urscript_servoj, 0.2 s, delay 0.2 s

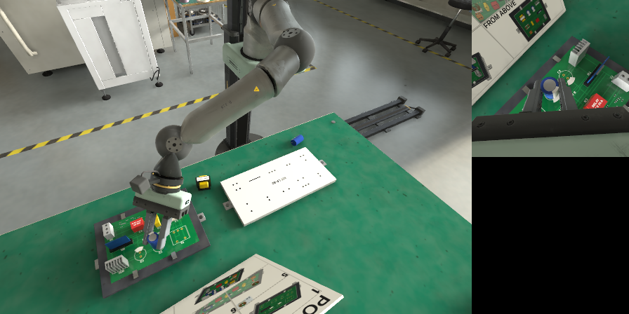R joints 16 86 -70 71 -60 -43 -63, 578 -593 65, 50 -50 -71, -71 -71 0, 23. Torso joints 539. Camera 825 -525 578, -57 31 -76, 46 89 2
servoj([0.2824, 1.4951, -1.2298, 1.2317, -1.0455, -0.7560, -1.0919])
rq_move(201)
set_torso([0.539])

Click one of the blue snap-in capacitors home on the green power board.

servoj([0.2808, 1.5082, -1.2250, 1.2241, -1.0384, -0.7368, -1.0900])
rq_move(255)
